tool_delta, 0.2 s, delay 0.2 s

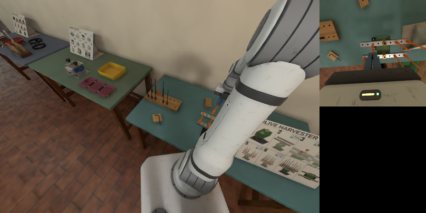R 348 521 434, 0 100 1, 87 0 -49, 4. Base. Camera 808, 0 79 62, 100 0 0

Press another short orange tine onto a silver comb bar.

R497501528500500500496 B500500500
